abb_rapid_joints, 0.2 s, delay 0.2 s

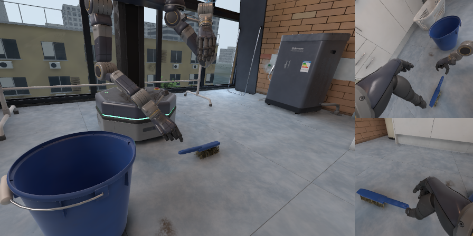R joints -9 8 -6 62 35 -28 3, 498 -6 161, 0 55 -84, 100 0 0, 32, tips 15 15 125, 15 79 125, 6 43 74, -10 40 66, -21 39 59. L joints 43 49 -55 117 49 -97 10, 449 128 507, 0 0 -100, -83 55 0, 96, tips 15 12 123, 21 -106 124, 4 -106 125, -13 -107 122, -28 -104 102. Torso joints 88. Camera 1068 -410 529, -76 53 -37, 55 83 6
T_ROB_R: MoveAbsJ [-9.3,8.5,-6.3,61.9,34.8,-28.1,2.6], vmax, fine, tool0;
T_ROB_R: g_MoveTo 31.6;
T_ROB_R: Set_thumb [14.7,14.5,124.6];
T_ROB_R: Set_index [15.2,78.9,125.5];
T_ROB_R: Set_middle [5.9,43.3,74.4];
T_ROB_R: Set_ring [-9.9,40.2,66.2];
T_ROB_R: Set_little [-21.5,39.4,59.2];
T_ROB_L: MoveAbsJ [42.6,48.7,-54.7,116.6,49.0,-96.8,10.0], vmax, fine, tool0;
T_ROB_L: g_MoveTo 96.0;
T_ROB_L: Set_thumb [15.1,12.0,123.1];
T_ROB_L: Set_index [21.1,-105.7,124.2];
T_ROB_L: Set_middle [4.0,-106.2,125.3];
T_ROB_L: Set_ring [-12.5,-106.9,121.5];
T_ROB_L: Set_little [-28.1,-104.4,102.2];
Set_torso [88.0];

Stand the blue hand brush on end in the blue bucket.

T_ROB_R: MoveAbsJ [-10.1,10.2,-7.1,56.6,37.6,-24.5,0.3], vmax, fine, tool0;
T_ROB_R: g_MoveTo 28.8;
T_ROB_R: Set_thumb [14.7,16.6,124.6];
T_ROB_R: Set_index [15.2,76.9,125.5];
T_ROB_R: Set_middle [5.9,43.7,73.8];
T_ROB_R: Set_ring [-10.0,40.2,66.2];
T_ROB_R: Set_little [-21.3,39.4,59.2];
